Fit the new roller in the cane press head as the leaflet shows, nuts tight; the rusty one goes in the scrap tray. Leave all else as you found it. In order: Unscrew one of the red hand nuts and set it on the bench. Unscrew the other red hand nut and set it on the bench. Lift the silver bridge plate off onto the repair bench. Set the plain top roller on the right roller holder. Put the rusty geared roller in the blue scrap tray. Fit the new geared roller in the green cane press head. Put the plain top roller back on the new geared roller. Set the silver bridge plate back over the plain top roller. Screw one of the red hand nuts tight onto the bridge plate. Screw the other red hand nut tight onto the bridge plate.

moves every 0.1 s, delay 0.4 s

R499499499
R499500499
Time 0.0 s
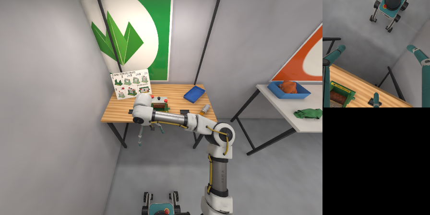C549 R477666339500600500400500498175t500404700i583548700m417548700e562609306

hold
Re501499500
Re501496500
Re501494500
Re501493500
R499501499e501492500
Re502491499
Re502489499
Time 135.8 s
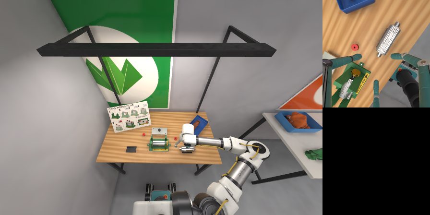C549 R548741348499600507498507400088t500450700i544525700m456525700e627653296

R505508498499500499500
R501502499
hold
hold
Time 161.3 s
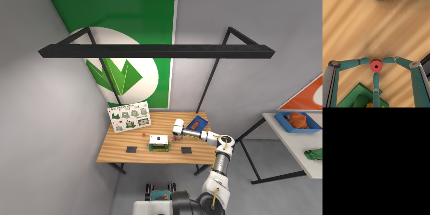C549 R537775378500600500520500402043t500472700i524514700m476514700e603674320

Rt500518495i478487493m522487493
Rm521488493
Ri479488492
hold
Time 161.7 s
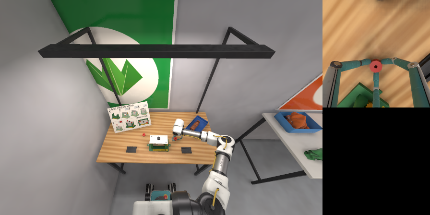C549 R537775378500600500520500402029t500479699i518510699m482510698e603674320

Rm521488492
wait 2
R499489499500499500500
R498477498500496500500
R494459496500488500500e506478499
R490447491500479500500e504472501
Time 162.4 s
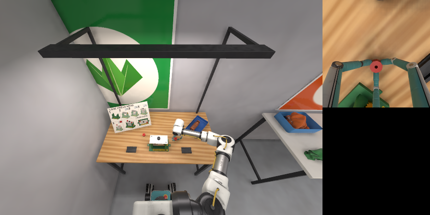C549 R537775378500600500520500402027t500480698i517510699m482510699e603674320

R482438485500472500500
R477436479500468499500t500514496i479489492m522489492
R471437475500467499500
R467440472500466499500
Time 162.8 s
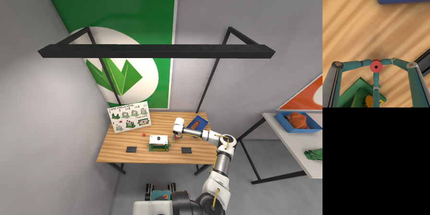C549 R536765377500600500530500405027t500480698i517510699m482510699e604668320

R462444468499466500500
R459449466499466500500e487474508
R456459463499467500500e483477510
R457472463499470500500
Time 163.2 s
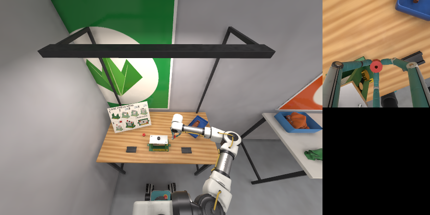C549 R527744370500600501562501422027t500480698i517510699m482511699e604658321

R467493471499476500500
R480509482499483500500
R491514492
hold
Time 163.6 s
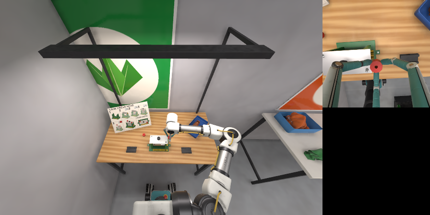C549 R514731359500600501587500451027t500480698i517510699m482511699e599651324

Ri478489492m522489492
hold
hold
R499500499
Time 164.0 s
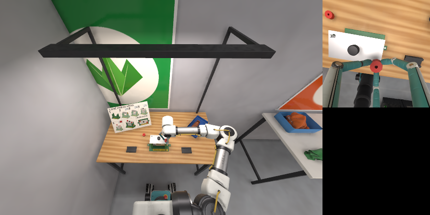C549 R510733354500600500593500464027t500480698i517510699m482511699e596652326

R500502500
R500504500
R499505499
R499505499
R498505499
R499504499
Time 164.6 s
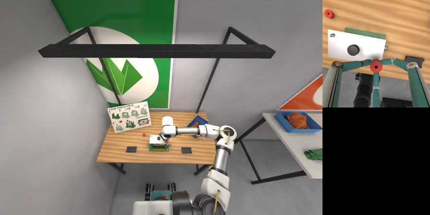C549 R510734355500600500593500464027t500481698i517510699m482511699e596653326

hold
Ri477490491m523490492
hold
hold
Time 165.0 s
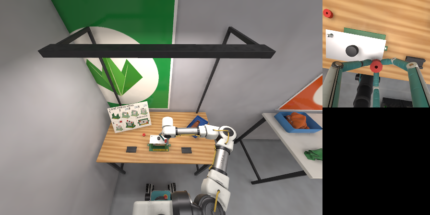C549 R509736355500600500593500464027t500481698i517510699m482511699e596654326

R499501499
R499503499
R499505499
R499505499501504500500
R499504499501524500500
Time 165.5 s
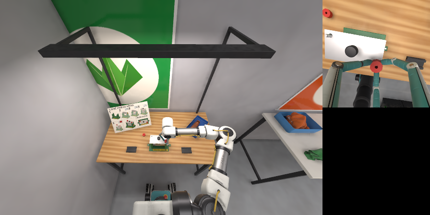C549 R510736355500600500593500464027t500481698i517511699m482511699e596654326

R499502498500548500500e502501499
R499502499500566500500
R499502499500575500500
R499502499500578500500e502503499
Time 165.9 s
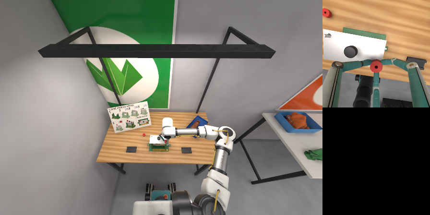C549 R510738355500600500592500462027t500481698i517510699m482511699e596655326

R499502498500579500500
R499502498500579500500
R499502498500578500500e502502499
R499502499500578500500t500512497i476491492m521488492
